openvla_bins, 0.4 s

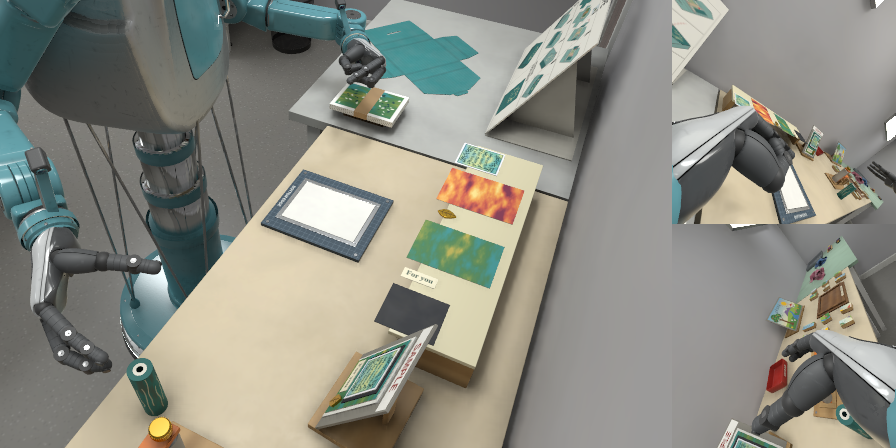R -230 95 606, 94 32 -10, -33 82 -47, 96, tips 15 -10 123, 24 102 125, 6 104 125. L 29 -286 1103, -49 65 -58, -87 -38 31, 0, tips 22 -46 81, 17 -49 125, 6 -43 75. Base. Camera 764, 3 -68 -73

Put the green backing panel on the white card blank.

166 116 157 112 82 113 159 128 141 128 128 116 128 128 115 128 136 157 115 145 185 104 0 128 128 128 128 128 128 128 128 128 128 128 128
